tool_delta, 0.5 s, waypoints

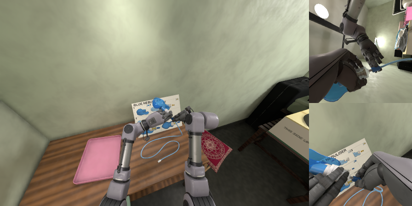R 128 490 437, -71 68 20, 43 19 88, 8, tips 12 30 126, 21 51 126, 5 54 126, -11 41 62, -27 38 56. L 81 461 442, 65 18 74, -60 72 36, 28, tips 15 -27 123, 23 -70 125, 5 -70 124, -12 -43 56, -28 -40 51. Base. Head 6 40. Camera 793, 0 64 77, 100 0 0

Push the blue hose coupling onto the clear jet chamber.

R500500499500500500492t504517496i499493498m500494497r500500501l500500501 L501500500500500500485t506461482i498522493m500518492r500500500l500500500 B500500500 E499500
